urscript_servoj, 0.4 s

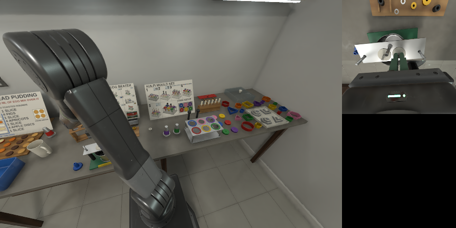R joints -43 27 101 0 53 39, 400 231 139, 0 0 -100, 8 -100 0, 5. Torso joints 474. Base. Camera -87 -21 685, 74 -20 -65, -27 -96 0
servoj([-0.7571, 0.4668, 1.7569, -0.0030, 0.9179, 0.6788])
rq_move(244)
set_torso([0.474])
set_base([0.000, 0.000, 0.0000])

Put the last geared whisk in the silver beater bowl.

servoj([-0.7579, 0.4675, 1.7582, -0.0039, 0.9156, 0.6803])
rq_move(210)
set_base([0.000, 0.000, -0.0001])
